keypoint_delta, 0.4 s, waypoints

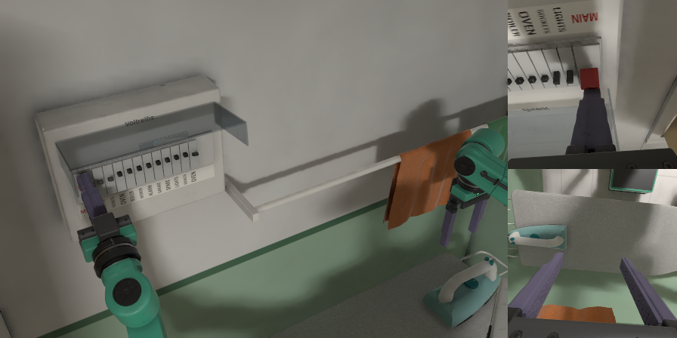R 457 783 892, 0 100 0, -87 0 -49, 80. L -287 500 708, -46 -34 82, -87 0 -49, 0. Camera 2100, -1 56 83, 100 1 0

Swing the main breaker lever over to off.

R500499498499500500499500500 L498524500501500500501500500
